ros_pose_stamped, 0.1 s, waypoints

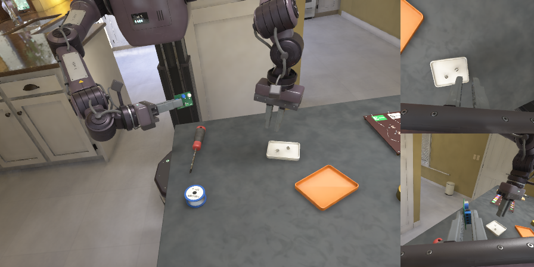R 547 132 184, -51 85 -10, 80 52 31, 12. L 579 389 101, 0 -15 -99, -43 -89 13, 16. Camera 1172 293 537, -79 -14 -59, -6 99 -16
right_pose: {position: {x: 0.5467, y: 0.1318, z: 0.1840}, orientation: {x: -0.257, y: -0.696, z: -0.419, w: 0.524}}
right_gripper: {position: 0.0122}
left_pose: {position: {x: 0.5792, y: 0.3888, z: 0.1011}, orientation: {x: 0.973, y: -0.220, z: 0.017, w: 0.073}}
left_gripper: {position: 0.0159}

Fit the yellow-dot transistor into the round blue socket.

right_pose: {position: {x: 0.5429, y: 0.1293, z: 0.1840}, orientation: {x: -0.276, y: -0.684, z: -0.387, w: 0.553}}
right_gripper: {position: 0.0000}
left_pose: {position: {x: 0.5809, y: 0.4090, z: 0.0872}, orientation: {x: 0.999, y: -0.021, z: 0.014, w: 0.025}}
